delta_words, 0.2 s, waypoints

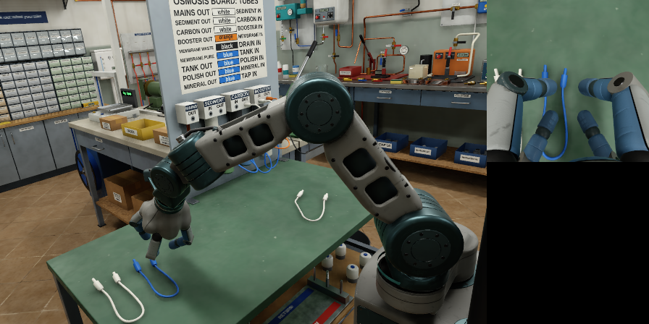R -236 441 726, -35 81 47, 91 42 -4, 45, tips 0 -32 157, 32 0 157, 0 32 158, -32 0 157. Base. Camera 538, -3 34 94, 100 8 0

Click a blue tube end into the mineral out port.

R left 10 down 13 near 5 tipaway 4 cw 9 tipleft 1 open 1t500500500i500500500m500500500r500500500 B500500500
